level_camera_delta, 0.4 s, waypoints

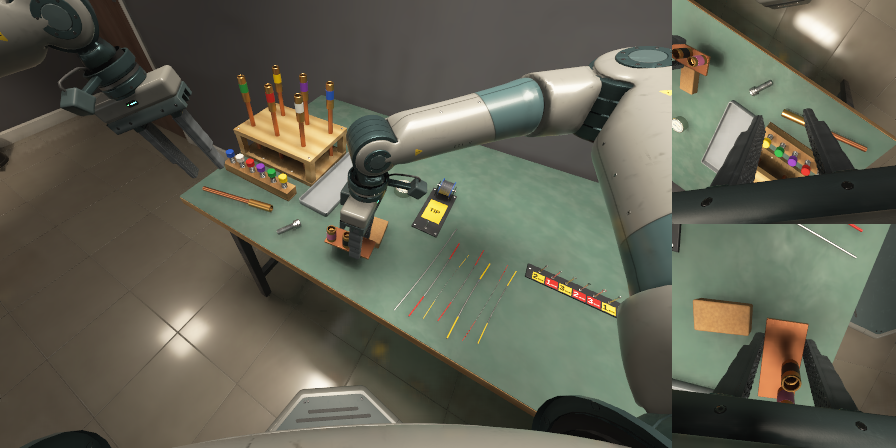R 55 503 345, 0 100 0, -43 0 -90, 50. L -256 341 418, 29 95 9, -95 30 -11, 49. Camera 578, 0 78 62, 100 0 0

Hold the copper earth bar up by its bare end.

R507485508500541501490 L550521491507495477479
